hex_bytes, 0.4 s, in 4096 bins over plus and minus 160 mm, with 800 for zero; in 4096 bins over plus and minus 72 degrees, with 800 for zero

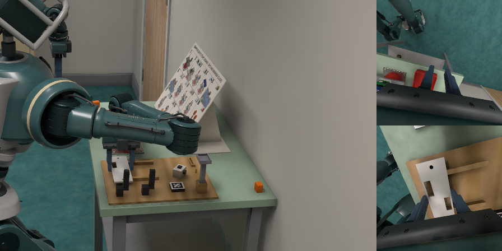R -148 906 1656, 0 100 0, 98 0 21, 56. L -407 744 2018, -1 100 0, -27 0 96, 26. Base. Camera 930, 3 41 91, 100 -7 0

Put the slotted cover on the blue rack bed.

80C7FD750800800800956800800800800800800C2D800800800
